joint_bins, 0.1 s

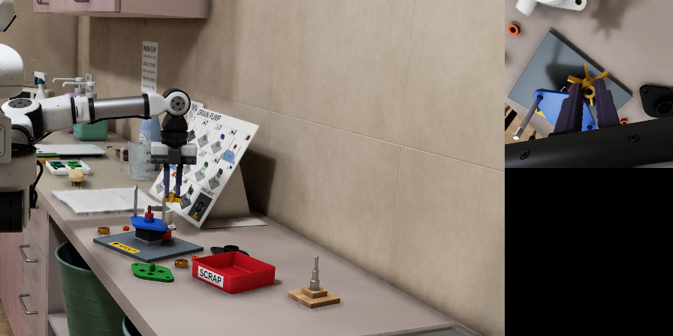R joints -75 108 84 89 72 96 -84, 714 256 1037, 0 -1 -100, 93 -38 0, 16. Torso joints 615. Base. Camera -60 -1390 1434, 51 84 -18, 86 -51 6

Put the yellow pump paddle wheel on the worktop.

135 125 134 116 132 125 124 0 128 128 128 128
